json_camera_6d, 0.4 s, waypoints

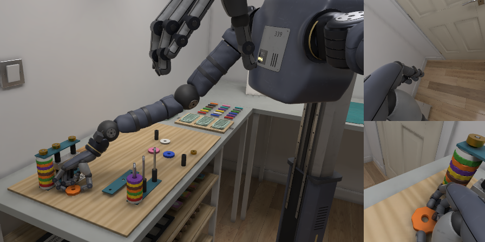R -342 225 973, 2 99 -13, -99 0 -13, 26, tips 16 18 107, 16 76 108, 6 44 74, -10 41 65, -21 40 59. L 31 -73 377, -4 94 35, 95 -7 29, 96, tips 15 12 123, 21 -106 124, 4 -106 125, -13 -107 122, -28 -104 102. Camera 1423, 4 -94 -35
{"right": {"position": [-0.342, 0.225, 0.973], "rotation": [0.127, -0.129, -0.983, -0.992, 0.004, -0.129], "gripper": 0.026, "thumb": [0.016, 0.018, 0.107], "index": [0.016, 0.076, 0.108], "middle": [0.006, 0.044, 0.074], "ring": [-0.010, 0.041, 0.065], "little": [-0.021, 0.040, 0.059]}, "left": {"position": [0.031, -0.073, 0.377], "rotation": [-0.294, -0.344, 0.892, 0.955, -0.066, 0.289], "gripper": 0.096, "thumb": [0.015, 0.012, 0.123], "index": [0.021, -0.106, 0.124], "middle": [0.004, -0.106, 0.125], "ring": [-0.013, -0.107, 0.122], "little": [-0.028, -0.104, 0.102]}}

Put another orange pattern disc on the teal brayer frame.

{"right": {"position": [-0.342, 0.221, 0.972], "rotation": [0.127, -0.129, -0.983, -0.992, 0.004, -0.128], "gripper": 0.011, "thumb": [0.017, 0.026, 0.105], "index": [0.018, 0.067, 0.105], "middle": [0.006, 0.044, 0.068], "ring": [-0.010, 0.041, 0.061], "little": [-0.020, 0.041, 0.055]}, "left": {"position": [0.030, -0.073, 0.377], "rotation": [-0.294, -0.344, 0.892, 0.955, -0.066, 0.290], "gripper": 0.096, "thumb": [0.015, 0.012, 0.123], "index": [0.021, -0.106, 0.124], "middle": [0.004, -0.106, 0.125], "ring": [-0.013, -0.107, 0.122], "little": [-0.028, -0.104, 0.102]}}
